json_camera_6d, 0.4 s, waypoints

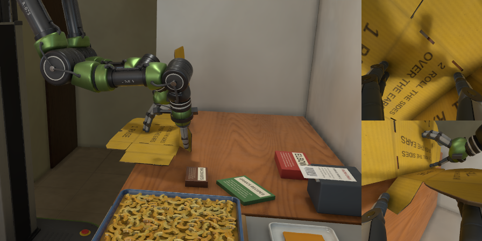R 15 5 1219, 10 26 96, -3 -96 27, 126, tips 0 -75 145, 12 74 147, -12 74 147. L -62 21 1443, -3 97 25, 89 -9 45, 126, tips 0 75 146, 12 -74 146, -12 -74 147. Base. Camera 419, 3 -96 -26
{"right": {"position": [0.015, 0.005, 1.219], "rotation": [-0.995, 0.051, 0.085, -0.026, -0.964, 0.266], "gripper": 0.126, "thumb": [0.000, -0.075, 0.145], "index": [0.012, 0.074, 0.147], "middle": [-0.012, 0.074, 0.147]}, "left": {"position": [-0.062, 0.021, 1.443], "rotation": [-0.458, -0.240, 0.856, 0.889, -0.090, 0.450], "gripper": 0.126, "thumb": [0.000, 0.075, 0.146], "index": [0.012, -0.074, 0.146], "middle": [-0.012, -0.074, 0.147]}, "base": [0.000, 0.000, 0.000]}

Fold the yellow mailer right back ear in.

{"right": {"position": [0.038, -0.002, 1.240], "rotation": [-0.957, 0.265, 0.117, -0.264, -0.964, 0.024], "gripper": 0.126, "thumb": [0.000, -0.075, 0.145], "index": [0.012, 0.072, 0.147], "middle": [-0.012, 0.074, 0.147]}, "left": {"position": [-0.064, 0.030, 1.447], "rotation": [-0.452, -0.249, 0.856, 0.891, -0.081, 0.447], "gripper": 0.126, "thumb": [0.000, 0.076, 0.146], "index": [0.012, -0.073, 0.147], "middle": [-0.012, -0.073, 0.147]}, "base": [0.000, 0.000, 0.000]}
